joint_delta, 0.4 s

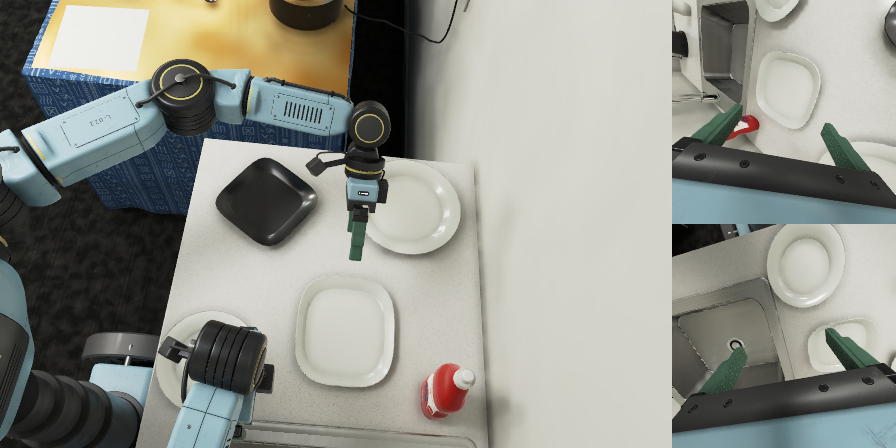R joints 99 10 -84 88 -81 98 -101, 421 18 1120, 0 0 -100, 0 100 0, 110. L joints 93 44 -98 50 136 -84 3, 572 301 1063, 0 -66 -76, -1 75 -66, 110. Torso joints 326. Camera 505 -106 1924, 3 45 -89, 99 7 7

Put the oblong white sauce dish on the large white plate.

L482502505504495515490479
